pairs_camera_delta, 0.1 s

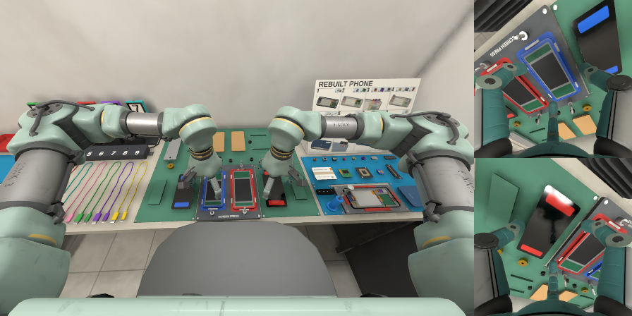R 121 86 543, 0 67 74, -100 3 -2, 99, tips 0 -58 147, 50 29 147, -50 29 147. L -90 85 529, 1 66 75, -100 3 -2, 92, tips 0 54 147, 47 -27 147, -47 -27 146. Base. Head 0 48. Camera 517, 0 -67 -75

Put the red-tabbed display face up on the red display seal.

R: position x=+0 y=+3 z=+3 rotation rx=+0.0 ry=-0.1 rz=+0.1 grip=+1 thumb thumb_x=+0 thumb_y=+0 thumb_z=+0 index index_x=+0 index_y=+0 index_z=+0 middle middle_x=+0 middle_y=+0 middle_z=+0 | L: position x=-65 y=+2 z=+0 rotation rx=-0.2 ry=-0.3 rz=+0.2 grip=+1 thumb thumb_x=+0 thumb_y=+0 thumb_z=+0 index index_x=+0 index_y=+0 index_z=+0 middle middle_x=+0 middle_y=+0 middle_z=+0 | base forward=+0 left=+0 turn_left=+0.0
